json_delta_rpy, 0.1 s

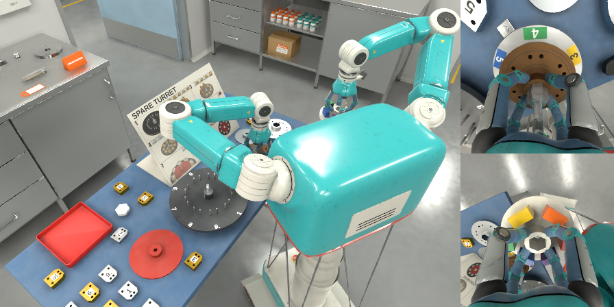R 287 -184 200, -1 0 -100, -82 57 1, 34, tips 0 -23 122, 24 0 122, 0 24 122, -23 0 122. L 338 110 60, 0 0 -100, 68 -73 0, 35, tips 0 25 123, 25 0 123, 0 -23 123, -23 0 123. Base. Camera -421 544 908, 66 -28 -70, -40 -91 -2

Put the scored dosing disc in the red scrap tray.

{"right": {"grip": 0.15}, "left": {"position": {"x": 0.1, "y": -0.1, "z": 22.1}, "grip": 0.16, "thumb": {"thumb_x": 0.0, "thumb_y": -2.2, "thumb_z": -2.1}, "index": {"index_x": -3.2, "index_y": 0.0, "index_z": -3.1}, "middle": {"middle_x": 0.0, "middle_y": 3.1, "middle_z": -4.0}, "ring": {"ring_x": 3.1, "ring_y": 0.0, "ring_z": -4.0}}}
